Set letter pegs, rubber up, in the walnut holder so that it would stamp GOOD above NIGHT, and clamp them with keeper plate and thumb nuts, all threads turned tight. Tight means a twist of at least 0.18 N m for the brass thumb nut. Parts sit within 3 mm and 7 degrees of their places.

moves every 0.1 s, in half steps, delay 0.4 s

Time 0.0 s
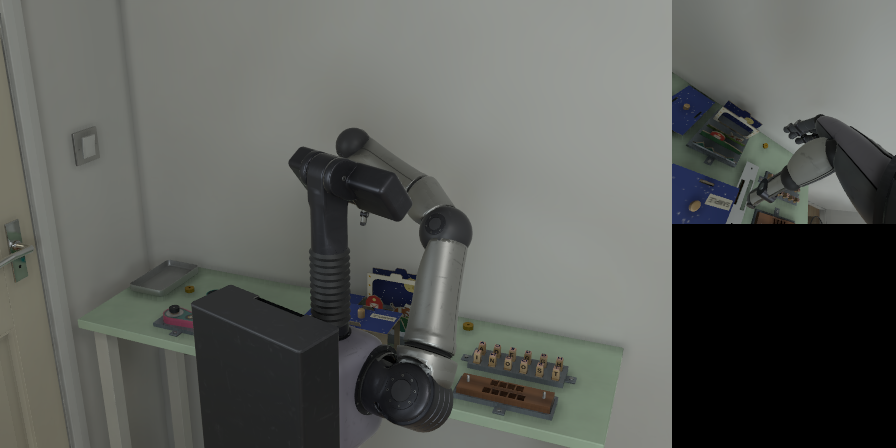C521 R521645634500600500564500577081t513490603i518589604m503590605r489590602e546624555

hold
R498494500
R498480500e500482500
R498460500e500464500
R498442500e498448500
R500434500e496442501
R500436500e496442499
R498440500e498444500
R498450500e502446498
R498466500e506454499
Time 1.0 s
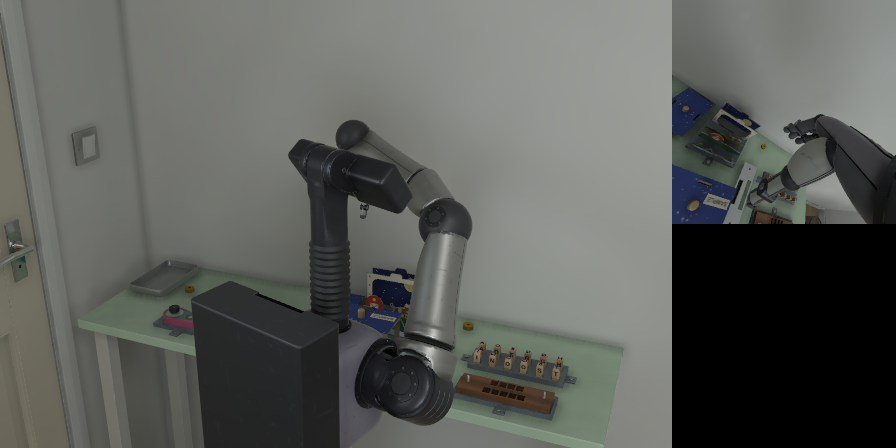C521 R521640634500600500564500577081t513490603i518589604m503590605r489590602e545619555

hold
hold
hold
hold
hold
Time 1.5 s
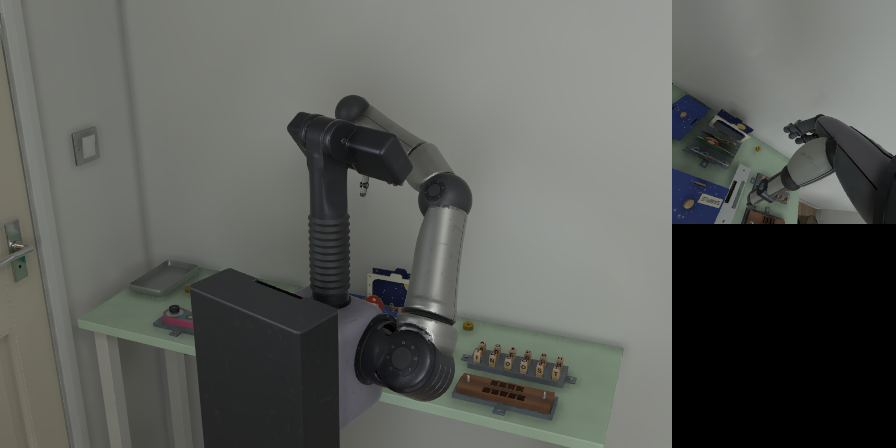C521 R521628634500600500564500577081t513490603i518589604m503590605r489590602e545608555

R504500501500502498500
R514506503500506498500
R527514508501512494500
R544522514500520492500
R559532520501526486500
R577540522502532482500
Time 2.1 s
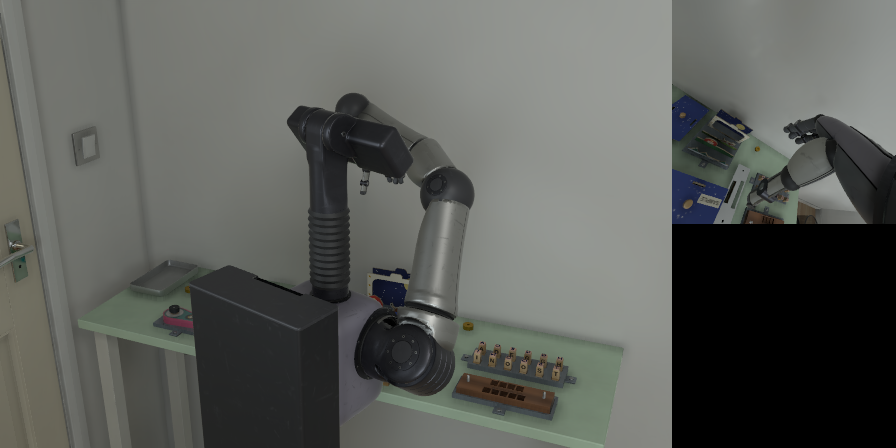C521 R521628634500600500565500576081t513490603i518589604m503590605r489590602e546606555

R593548523505538479500
R612554522506544473500
R627558519508550467500
R641560512507552461500
R652560506511554453500
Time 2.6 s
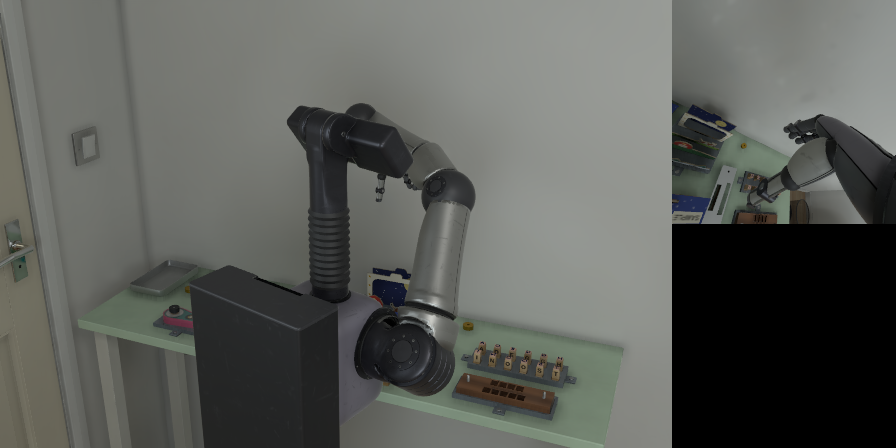C521 R532634638508600500576494565081t513490603i518589604m503590605r489590602e546608556

R663558496512556447500
R670554486514554440500
R674546474516550432500
R672536466515546424500
R670526457515538417500
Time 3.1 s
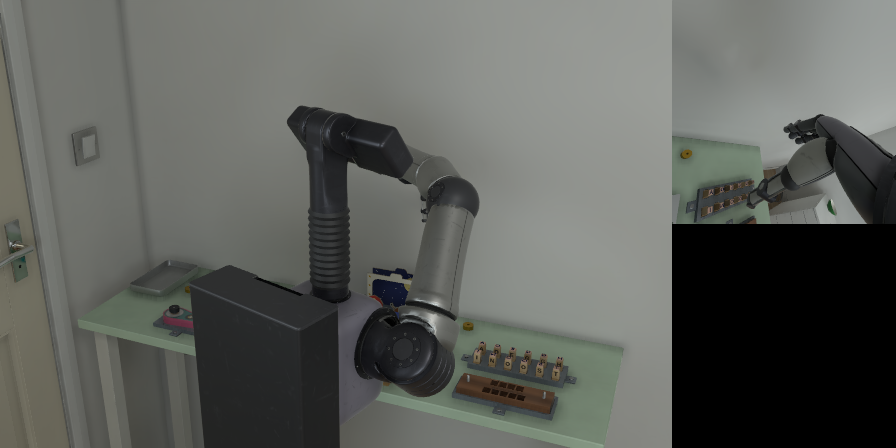C521 R561646641533594498589469534081t513490603i518589604m503590605r489590602e549612560

R661514451512530410500
R649502448511520406500
R635492447508508401500
R618484451502496400500
R598480457496482401500e521546515
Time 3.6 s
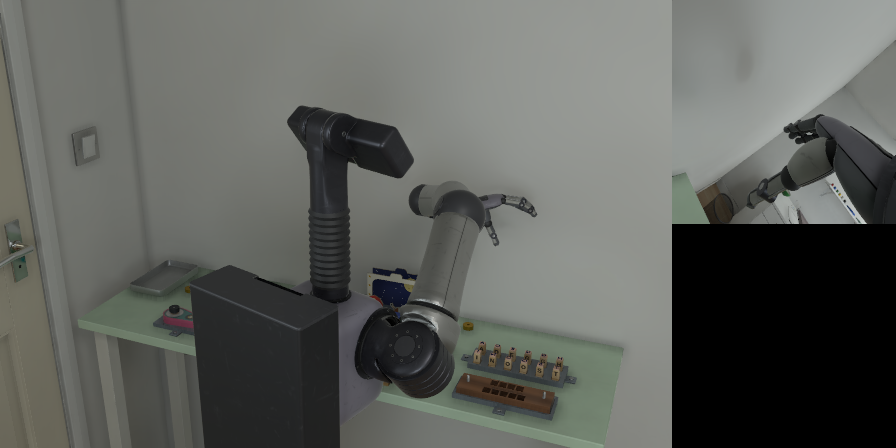C521 R597653635573568489568427501081t513490603i518589604m503590605r489590602e553619565

R578478465487470403500e517546514
R559480475478458407500e515546514
R541486483469450413500e518546510
R527496490459440421500e519544508
R515510495450434433500e519544508
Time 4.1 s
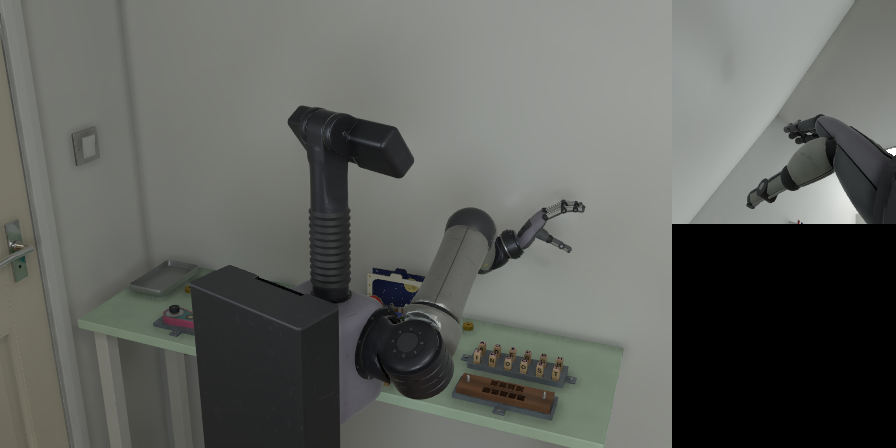C521 R625650625599507491506400496081t513490603i518589604m503590605r489590602e558629569

R509530498440426449500e519544506
R505554497429420469500e515544506
R509580488419416494500e514544503
R514598474410420518500e516544502
R518606457405432540500e514540501
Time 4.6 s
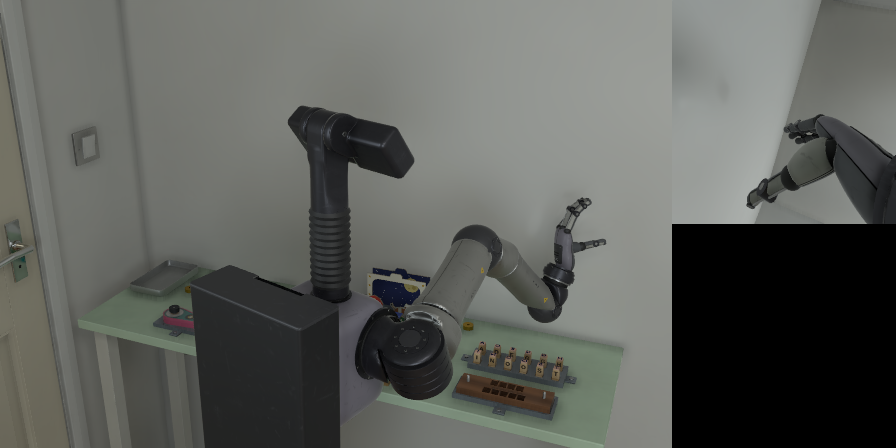C521 R632647624583455534449414510081t513490603i518589604m503590605r489590602e562638571

R520606441400448553500e514540501
R521600427400464561500e508540502
R522588415401480565500e506540501
R521574406405496566500e504536501
R520556404411512566500e504532501
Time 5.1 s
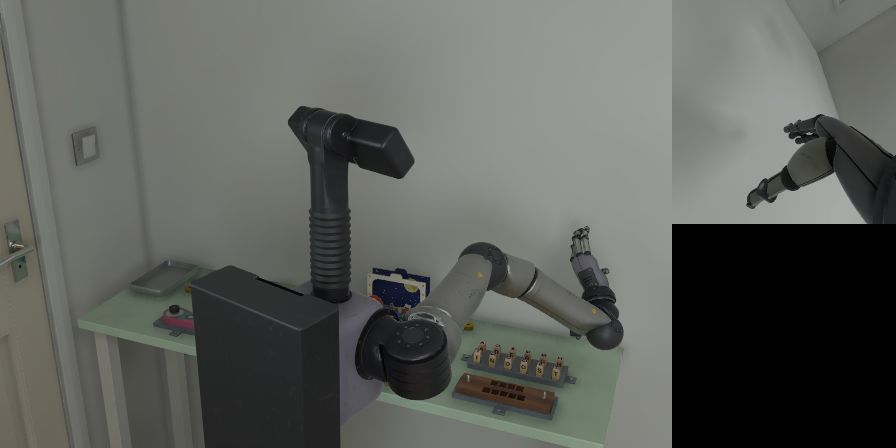C521 R634666621546495588442423526081t513490603i518589604m503590605r489590602e565647572

R518540404418524561500e500530502
R515526407423534556500e500528502
R512512412431540550500e500528502
R511502418439544543500e498524502
R506494428447548535500e495524503
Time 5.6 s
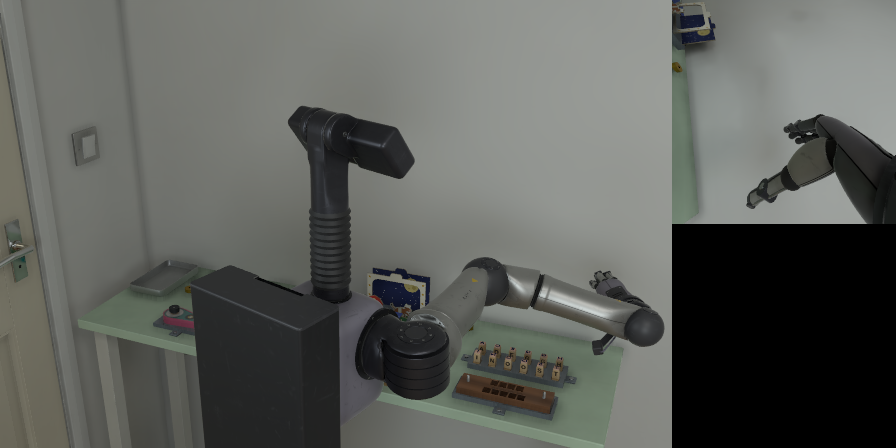C521 R638685603523568569473436572081t513490603i518589604m503590605r489590602e567655572

R505488435454548529500e498522502
R502482445460546522500e498520502
R501480453467542517500e500516500
R498482463473536512500e498510502
R498484471479530510500e496512501
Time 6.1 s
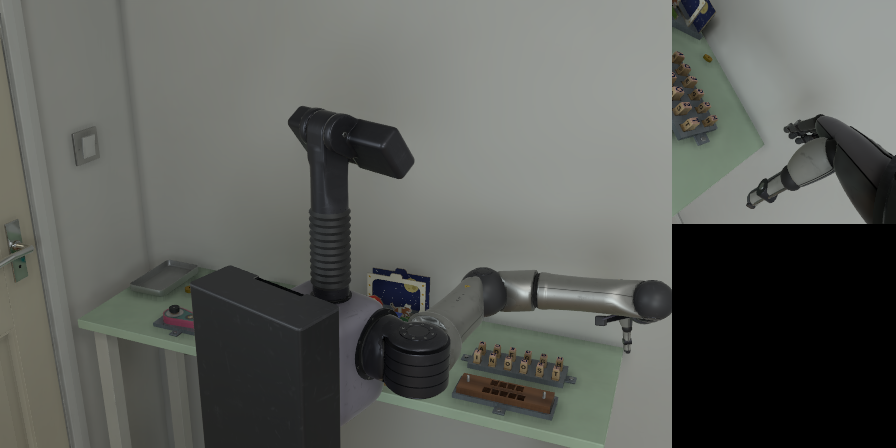C521 R640689586509595530510470595081t513490603i518589604m503590605r489590602e567660572

R497486477484524507500e500506500
R498488483489518504500e502508498
hold
hold
hold
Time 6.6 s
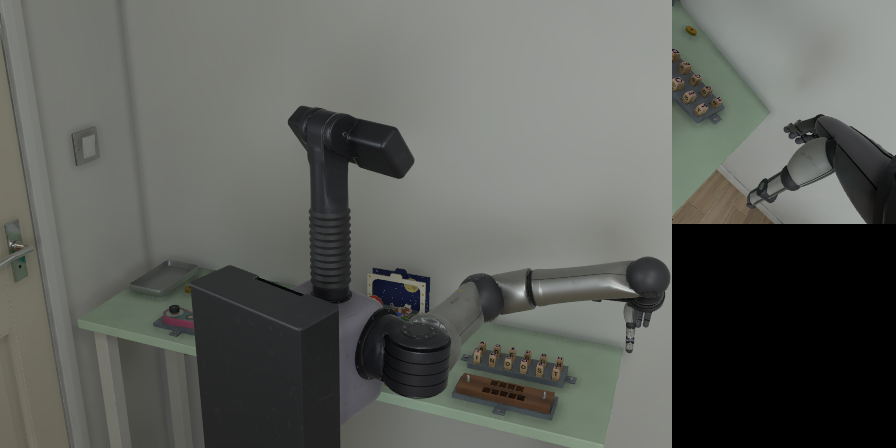C521 R640685575501600504541496591081t513490603i518589604m503590605r489590602e566664572

hold
R498498500500500500500
hold
R502496492500504500500
R515488473501510496500e509480496
R533478438501520494500e521456490
R549472401502530492500
R555472367502538492500e538406468
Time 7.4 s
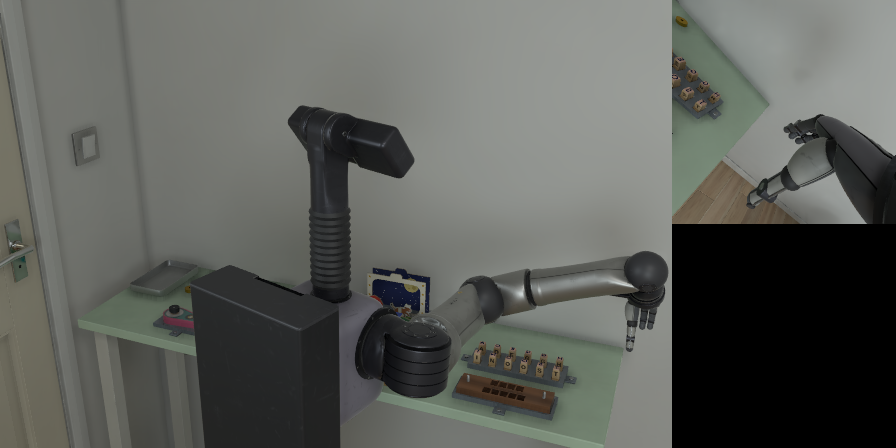C521 R640685573500600500547500588081t513490603i518589604m503590605r489590602e566665572

R549482349501540494500e537382457
R532496351500538500500e528364449
R513510370499528504500e524376440
R499520399498520508500e516392440
R491522430498510508500e511414445
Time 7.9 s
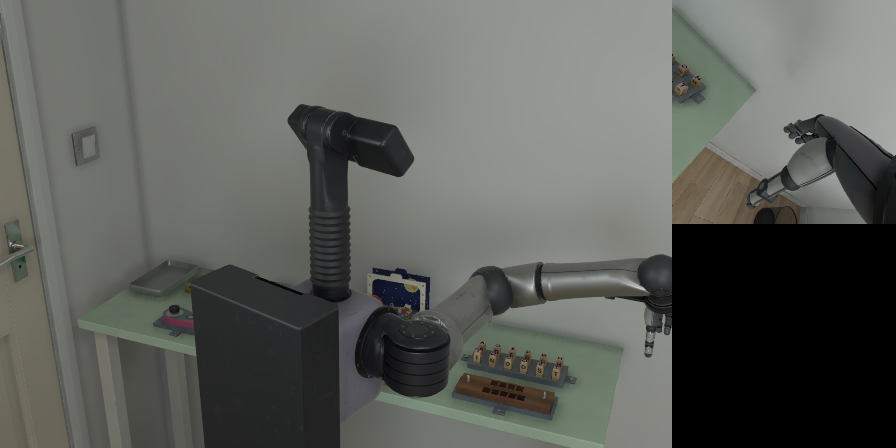C521 R648681559504600501559497581081t513490603i518589604m503590605r489590602e571657569

R489518458e505438458
R492510480e502464474
hold
hold
hold
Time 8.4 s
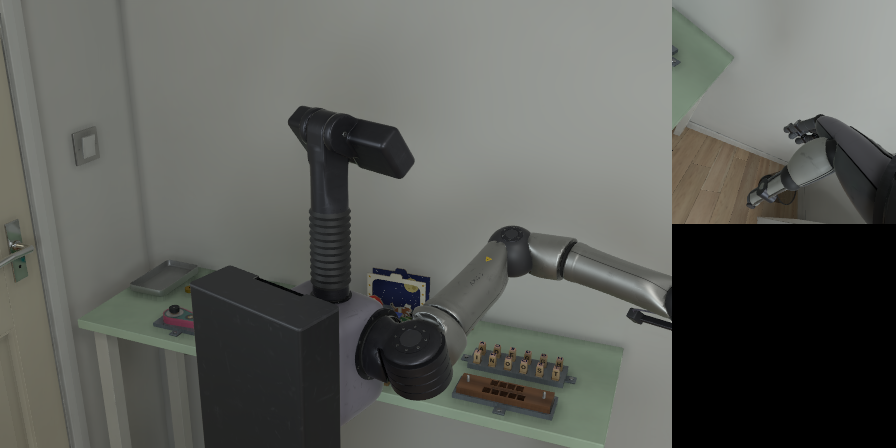C521 R652683534501600501574499567081t513490603i518589604m503590605r489590602e576633558

hold
hold
R496496499
R496494501
hold
R496496501
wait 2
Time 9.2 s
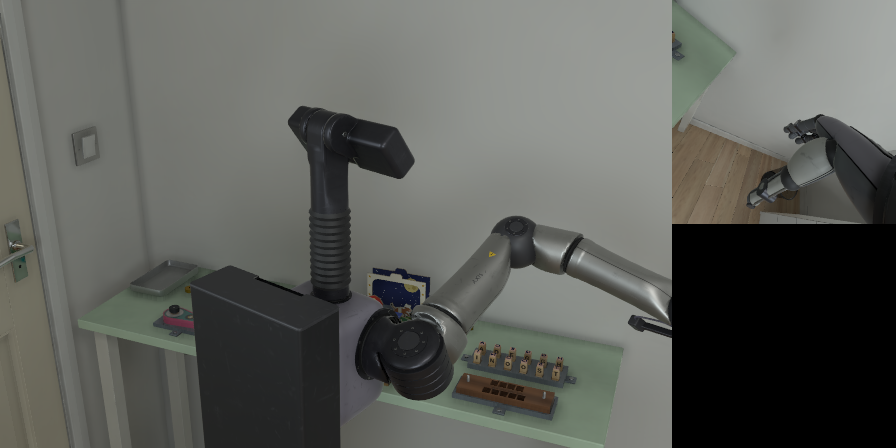C521 R651685531500600500574500567081t513490603i518589604m503590605r489590602e576628555

hold
Rm500498500
Ri498500500m500484499r500491501
Ri497500500m500463488r500464495
Ri496500500m501453468r502446473
Ri497500500m502465463r502457456
Rr502481464
Rr501496481
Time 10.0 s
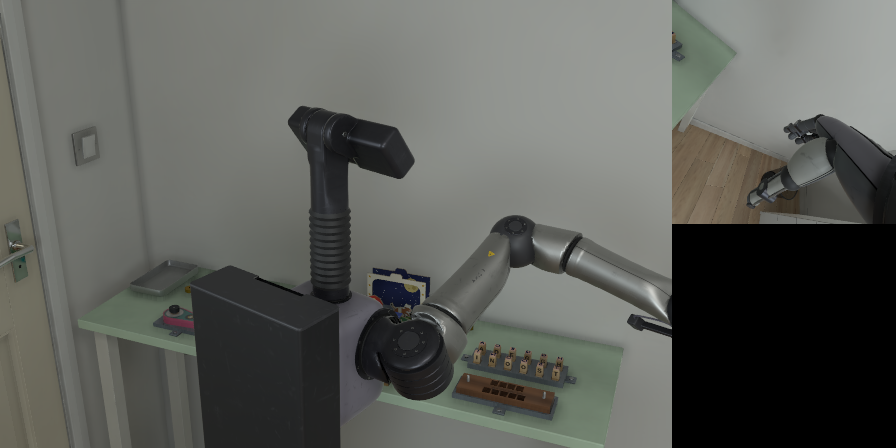C521 R651684531500600500574500567081t513490603i517589604m503585605r490588602e575628555

Rm500499494
Rm500500496r500500495
B501504504
B502515516
B503530532
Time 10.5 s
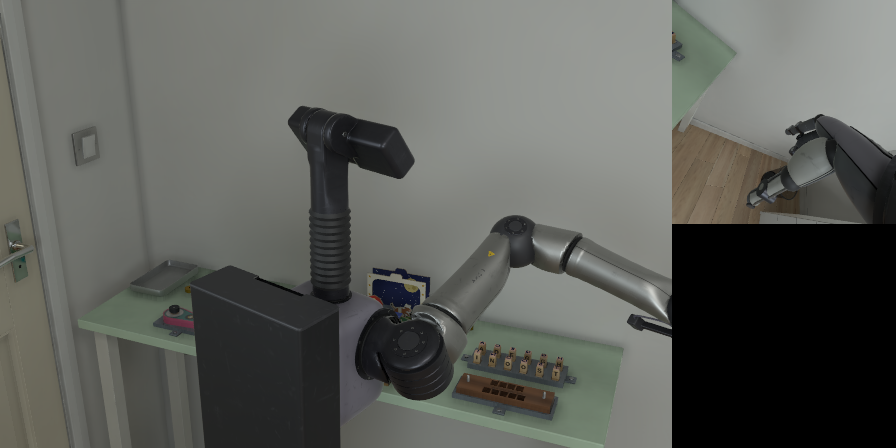C521 R651684532500600500574500567061t513489603i513589604m505537568r491534562e575628555

B504544546
B505554556
B505560562
B504561565
B504558562
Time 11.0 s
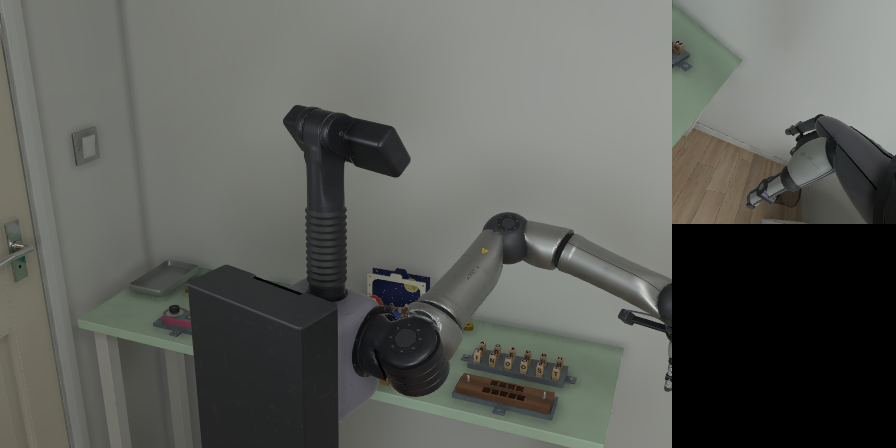C521 R647685542500600501571500570061t513489603i513588604m505537563r492534556e570628563

B504551554
B504540542
B503527528
B501512513
hold
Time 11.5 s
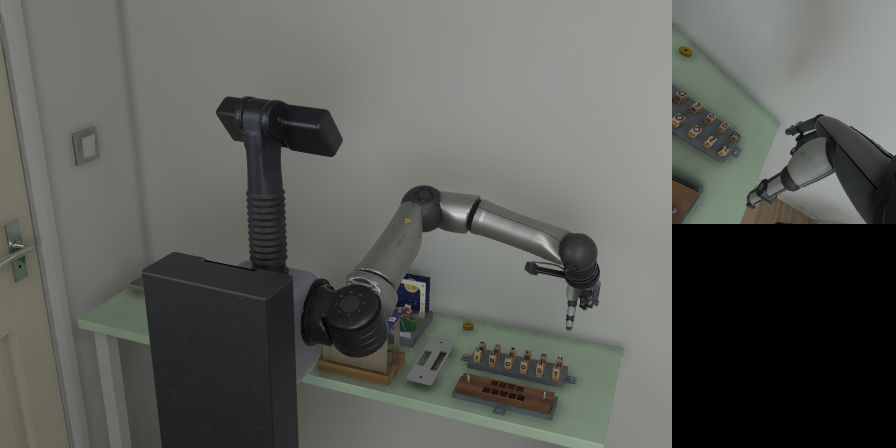C521 R616684597500600500554500584060t513489603i513588604m505537563r492534556e537628600

hold
hold
hold
hold
hold
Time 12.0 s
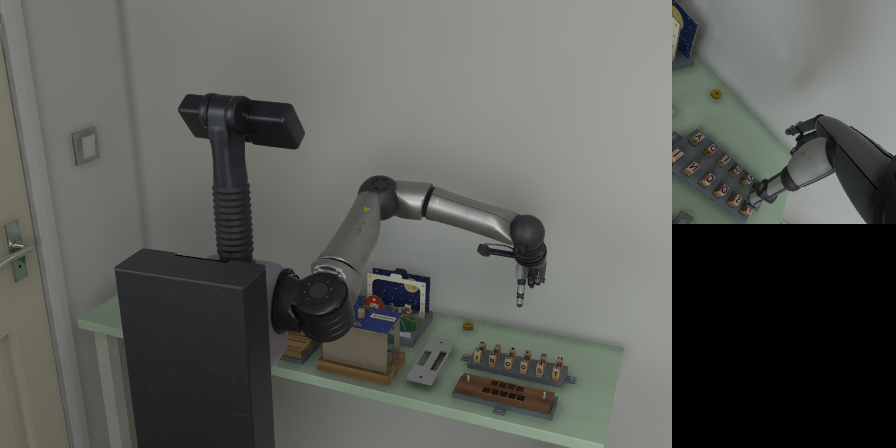C521 R600684617500600500547500589060t513489603i513588604m505537563r492534556e521628612

hold
R502514498t500504501i500496501
R509532498500498500500t500512501i500488501
R521568497500496500500i500488501
R534598494500492500500t500513500i500490499
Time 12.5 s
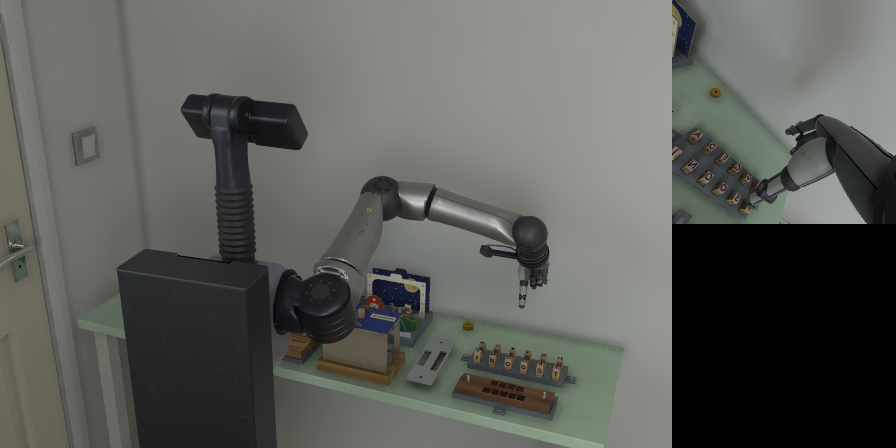C521 R600684616500600500547500588060t513489603i513588604m505537563r492534556e521628612

R543622493500492500500t500512500i500491499
R543626491500492500500t500513500i500489500
R534604494500494498500t500513500i500487500
R524574495500494498500t500510500i500488500
R511540496t500508500i500495500
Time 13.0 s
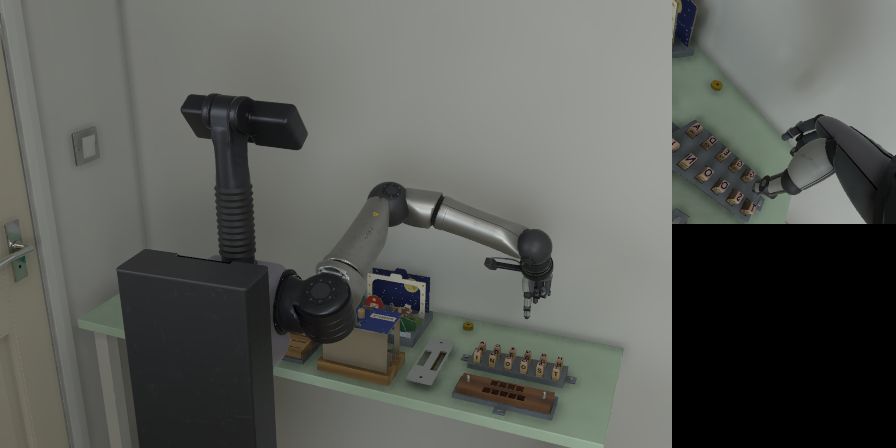C521 R602691616500600500545500589043t513500604i513576606m505536563r492534556e526632612

Rt500502500i500495500
Rt500503500
Rt500503499i500496499m500500499
Rt501517495i502484495m500500498r500500498
Rt500505499i500496499m500500499r500500499
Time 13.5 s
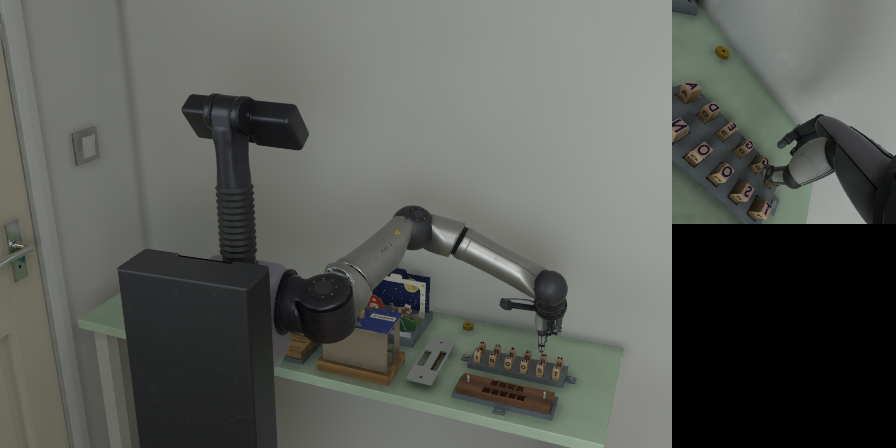C521 R610713615500600500540500592016t513519605i513559605m505536563r492534556e537643609

R500504500t501513496i501488496m500500498r500500498
R500516498t499493503i498509503m500500501r500500501
R500530498500502500500t499493502
R501536496
R501532496
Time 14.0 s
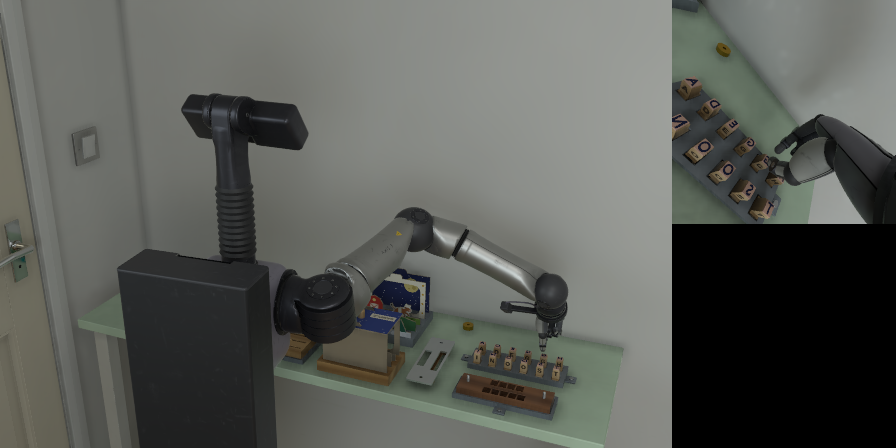C521 R611714615500600500540500592000t513530602i514547603m505536561r492534554e537643609

Ri500501500
hold
hold
hold
Rt500504500i500495500
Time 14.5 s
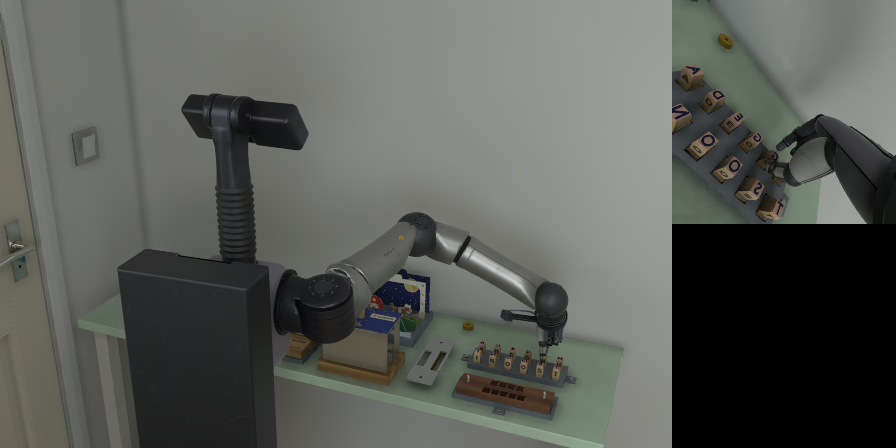C521 R611719614500600500541500591009t512524604i513555606m505537562r492534555e539646608

hold
Rt500504500i500494500
Rt500504500i501494500
Rt500502500i500496499
Rt501506498i501493497m500500498r500500498
R498496500t501507498m500500497
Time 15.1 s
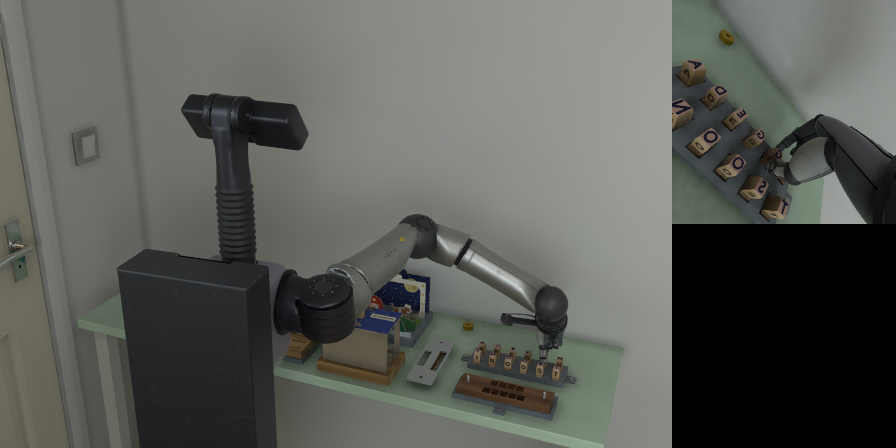C521 R611721614500600500541500591006t512526604i513552606m505536562r492534555e539647608

R498478500t501510498i501492498r500500497
R497458497t501509498m500500497
R487442485r500500498
R473438467i502491497m500500497r500500498
R453454438e478462505
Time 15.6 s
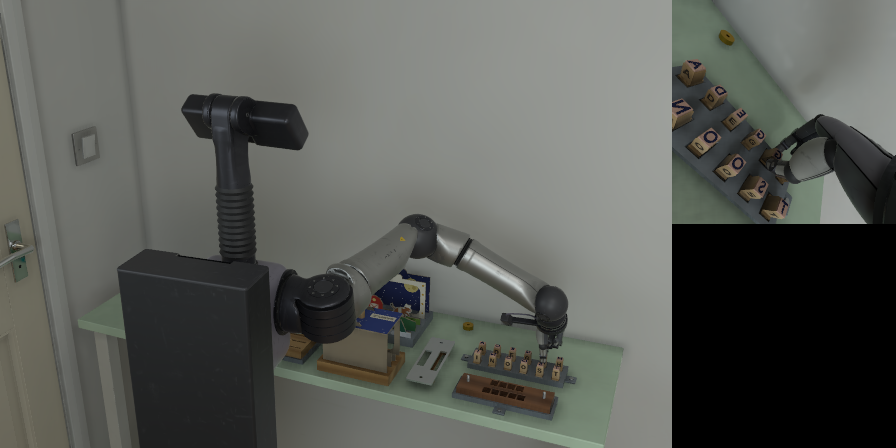C521 R611721614500600500541500591004t513527604i513549605m505537561r492534554e539647608

R432474413m500500497r500500498e479464503
R420496393e488476499
R416512391
R429524408m500501499r500501499
R446532430
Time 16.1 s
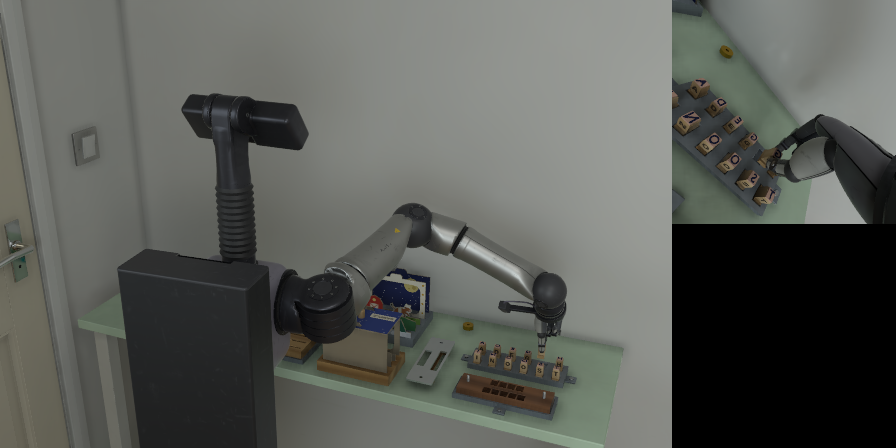C521 R608711610500600500541500591003t513528605i514550606m505537557r492534551e536640609

R469526458
hold
hold
R496500499
hold
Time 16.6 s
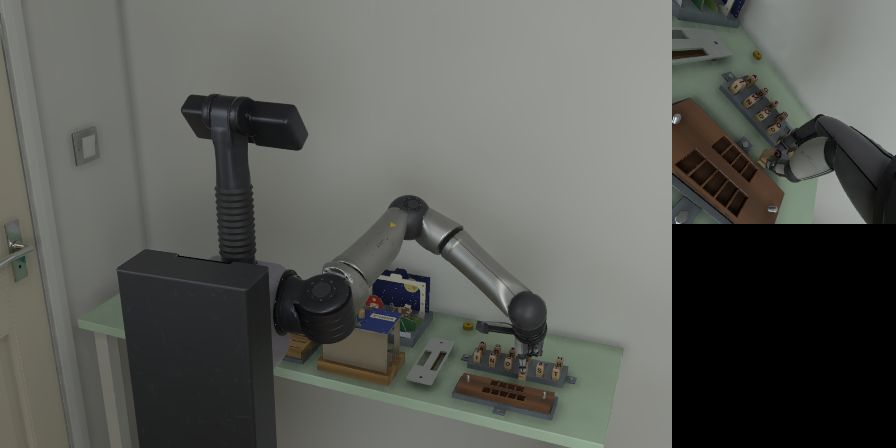C521 R594713590501600500541499591003t513528605i514550606m505538554r492535549e535637608

hold
R498500502494502492500
R498498502488506483500
R497498503488506483500
hold
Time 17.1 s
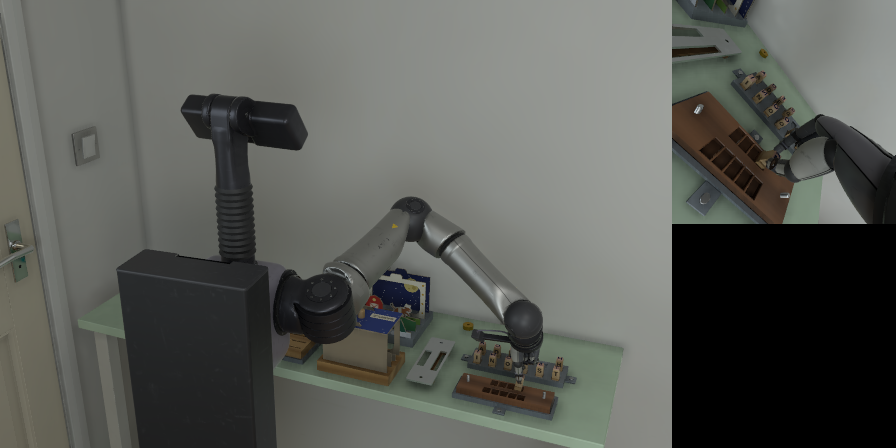C521 R592715588500600500541500591003t513528605i514549605m505538554r492535549e536637608

hold
hold
hold
hold
R500498500497502495500
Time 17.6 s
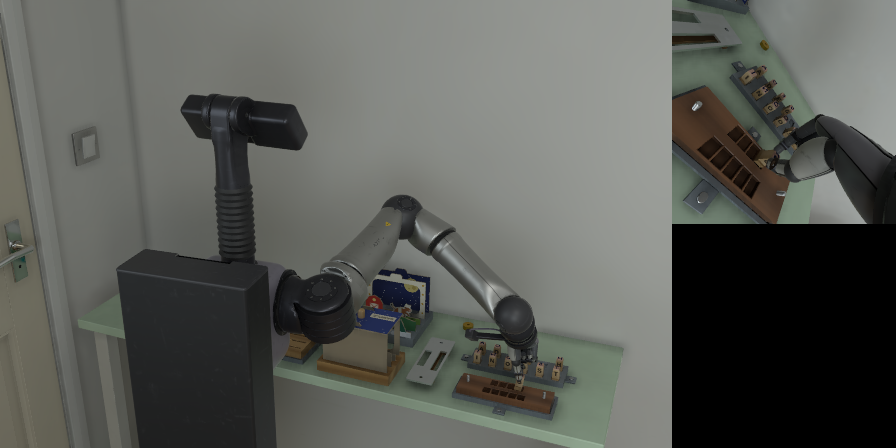C521 R592715588508600494544502590002t513528605i514548605m505538554r492535549e532637611

R502496500494502490500t502508498i500494498r500501499
R502496500494502490500
R502496500
hold
hold
hold
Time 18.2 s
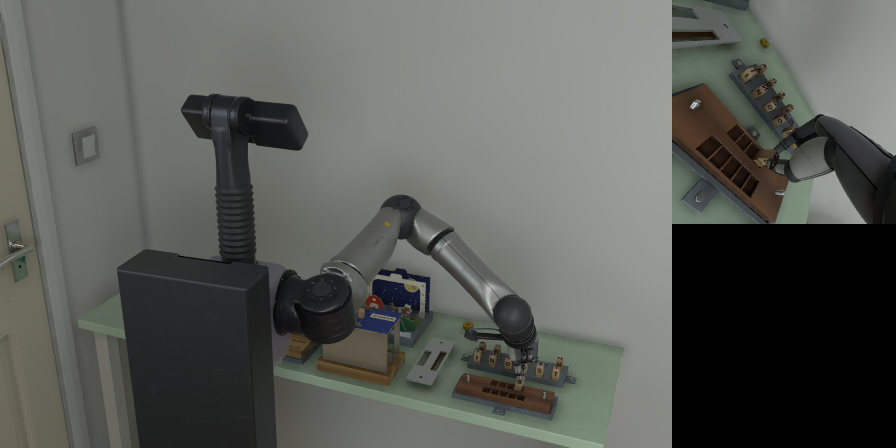C521 R592715588510599493544502590002t513528605i514548605m505538554r492535548e530637612

hold
hold
hold
hold
R498500502
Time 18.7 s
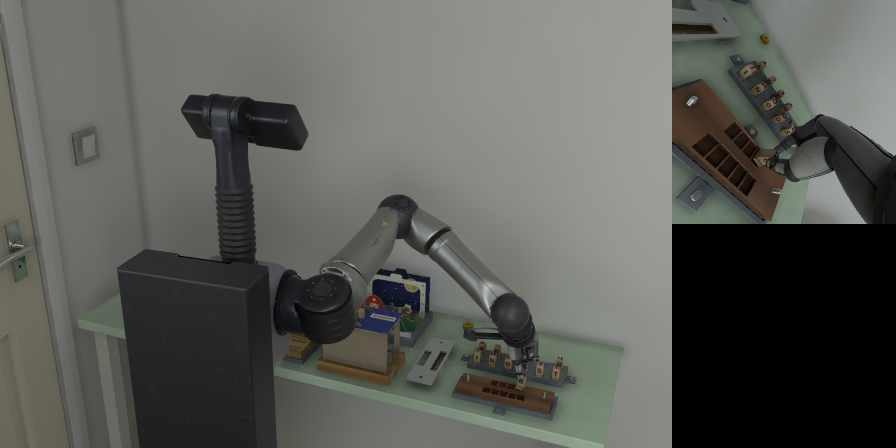C521 R593714588513599491545502589002t514528605i513549605m505538554r491536548e529638612

hold
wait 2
R498500500497496495500
R498500500496494491500
R498504500496494491500
R498508500
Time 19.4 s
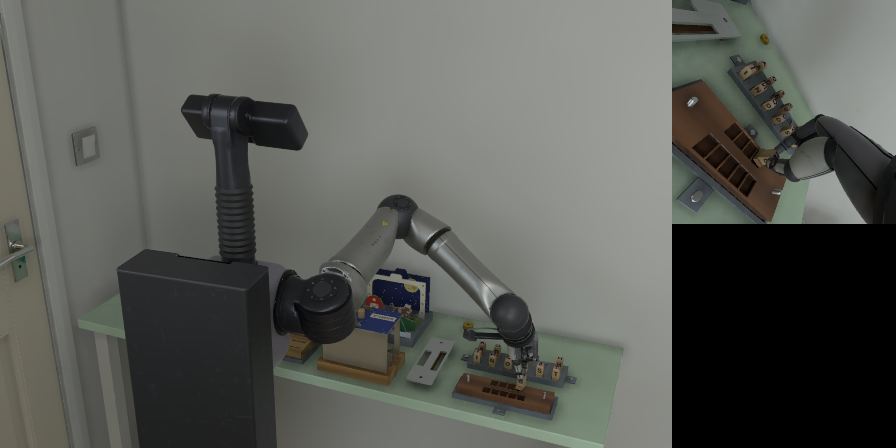C521 R593715588513599491545502589002t514528605i513549605m505538554r491536548e529638613

R498514500
R498518500
R500518500
hold
hold
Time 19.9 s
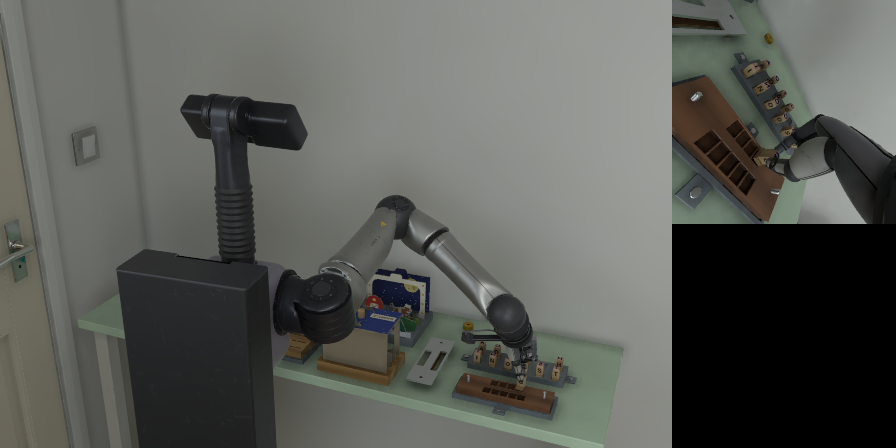C521 R593715588517598490542502591002t514528605i513548605m505538554r491536548e529638613

hold
hold
Rt500507498i501496499
Rt500502500i500499500
Rt500499500i500501500
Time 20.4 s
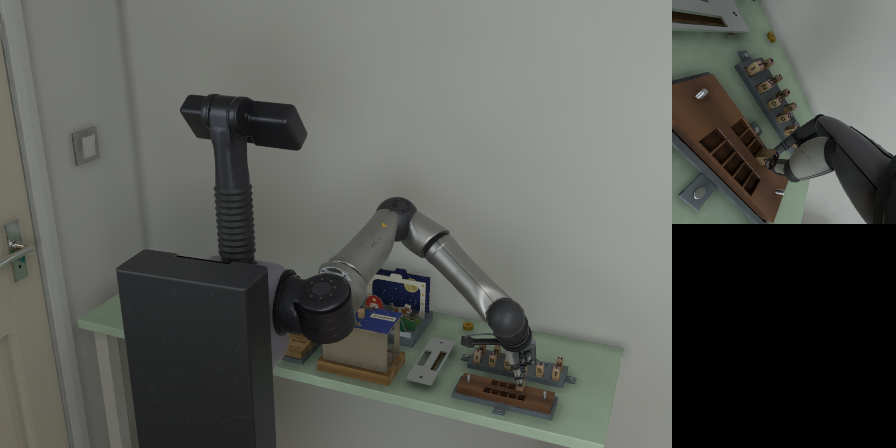C521 R593717588517598490542502591003t514527605i513548605m505538554r491536548e529639613

Rt500498500i499502500
Rt500497500i499503500
Rt500497500i499504500
Ri500505500m500500502r500499503
Rm500499505r500499504
Rt499500499m500500504r500499505
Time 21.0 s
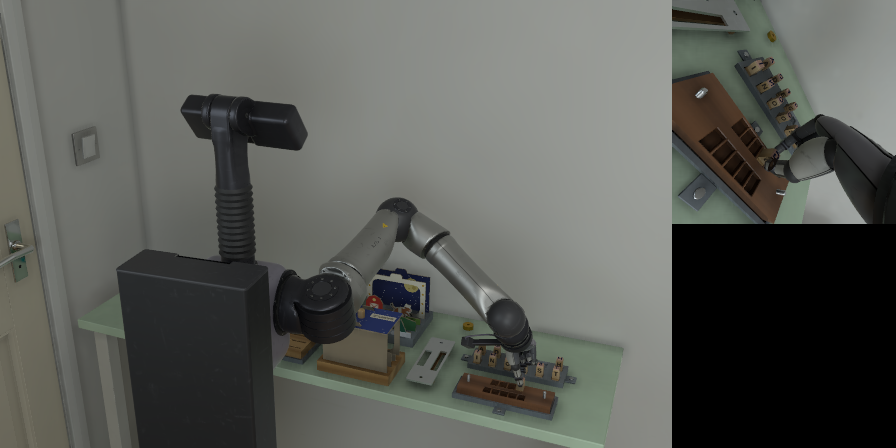C521 R593717588517598489542502591006t514525605i513549605m505538554r491536548e529640613

Rm500501503r500499504
R498494500m500500502r500499503
R498478500m500500502r500500502
R499460504502500502500
R506452526505498507500m500500502r500500501
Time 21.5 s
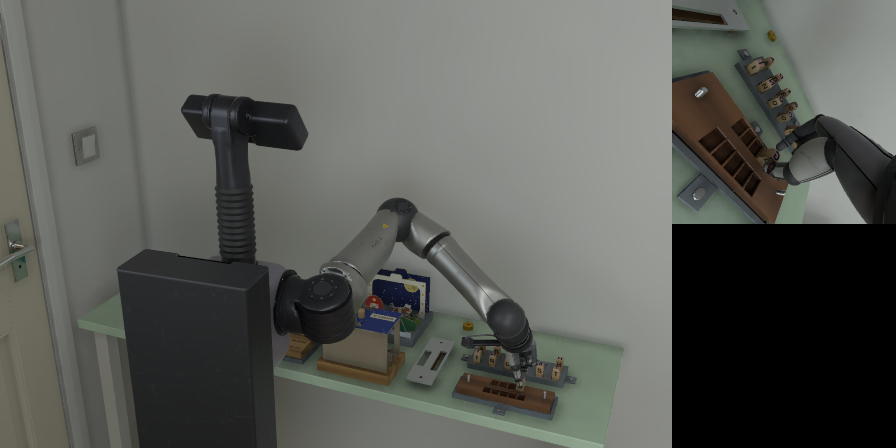C521 R593718588517598489542502591011t513522605i513555605m505537558r492535552e529640613

R515458553508498512500
R528474584512498519500e500496498
R536494605515500524500m500499501
R532524594513500524500
R523548569511500517500
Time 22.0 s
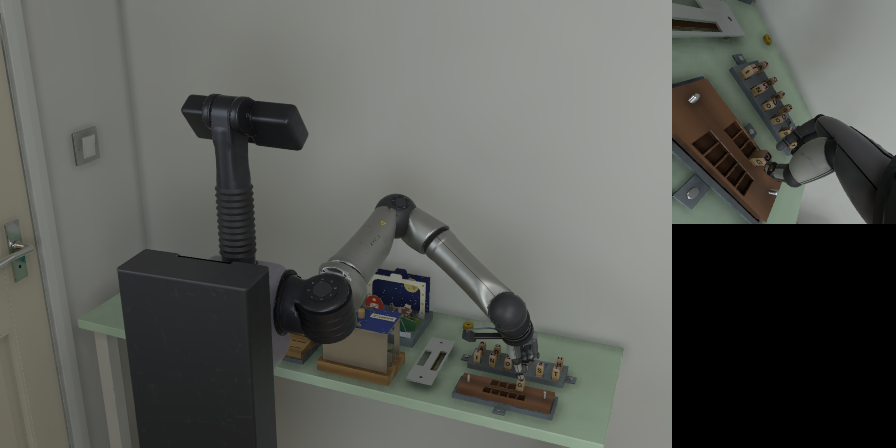C521 R593713589516598490542502591011t513523604i513555605m505537561r492534555e528637613

R510558537
R502552517
R499534506
hold
hold
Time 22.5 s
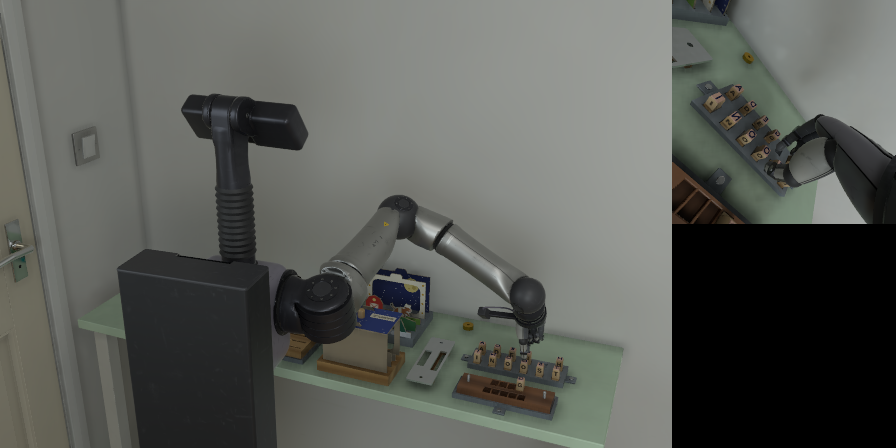C521 R599714606501600498541501591011t513523604i513555605m506536562r492534555e530639612

R498500498
hold
hold
hold
Rt500503500i500496500
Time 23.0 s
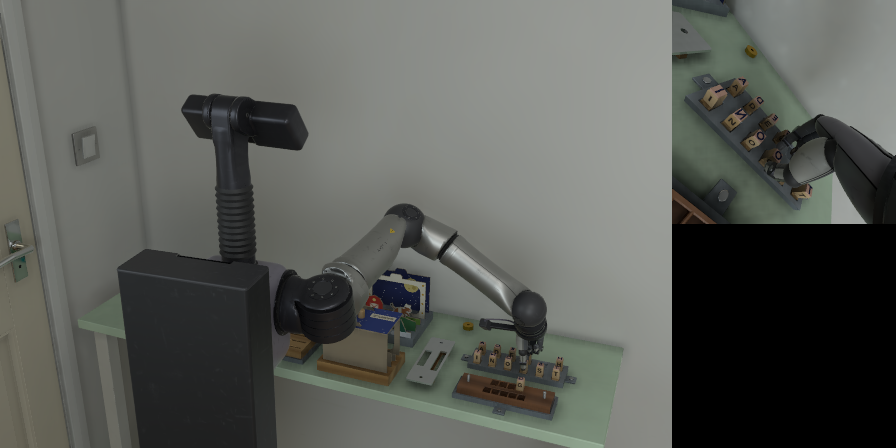C521 R599721609500600500541500591011t513523604i513555605m506536562r492534555e533642612

Rt500504500i500495500
Rt500504500i500495500
Rt500504500i500494500
Rt500504500i501494500
Rt500502500i500496499
Rt500506498i501493497m500500498r500500498
Rt501507498m500500497
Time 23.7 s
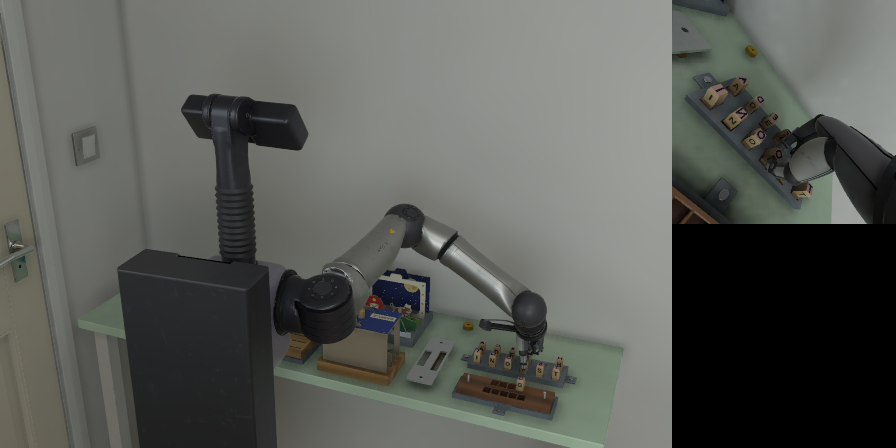C521 R599721608500600500541500591006t513525604i513552606m506536562r492534555e533642612

R498496500t501510497i502491497r500500497
R498480500m500500497
R497458497t501509498m500500497r500500498
R488428483r500500498
R474410461m500500497r500500498
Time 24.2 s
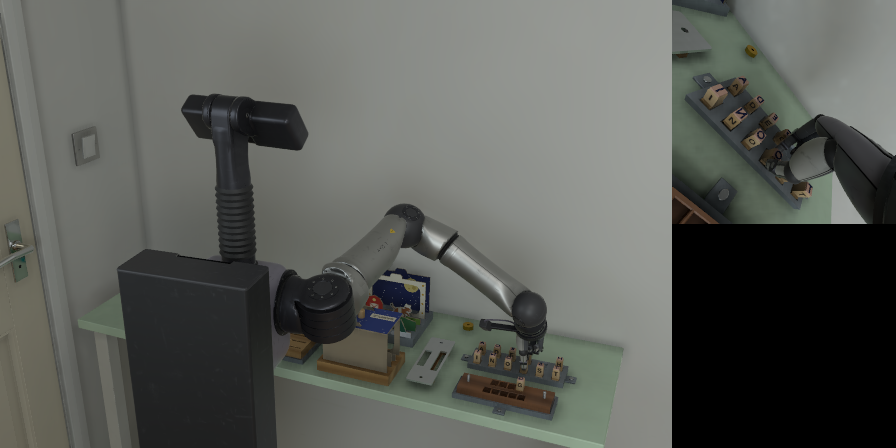C521 R600721608500600500541500591004t512526604i513549605m506536561r492534554e533642612

R457424429
R446456405m500500498r500501498e494466488
R445504407
R454540424
R470554452
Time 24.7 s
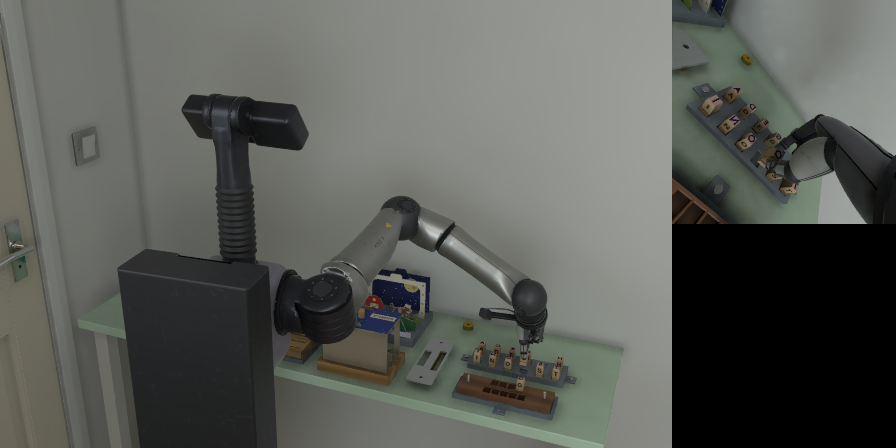C521 R598712606501600500541500591003t513527605i514549606m506537557r492534551e530637612

R483550476
R494532490
R497516497
hold
hold
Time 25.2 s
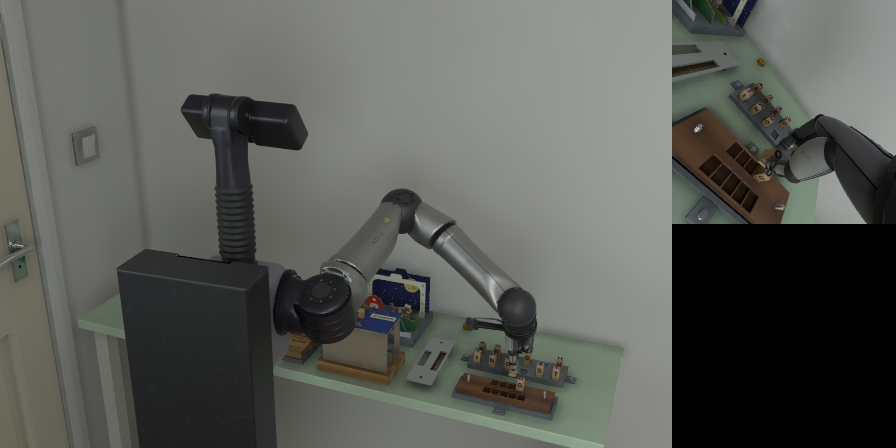C521 R589712590501600500541500591003t513527605i514549606m506537555r492535549e532634609

hold
R500498502500504500500
R502498502500506500500
R502502502500506500500
R500506500t502509498i500492498m500501499r500501499
R500512500
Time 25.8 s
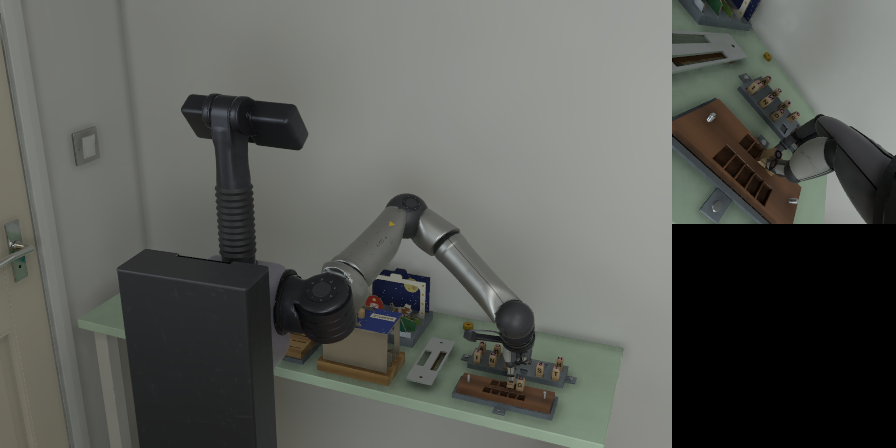C521 R588716589500600500541500591003t513527605i514549606m506537555r492535549e533636609

R498514500
R498512500
hold
hold
hold
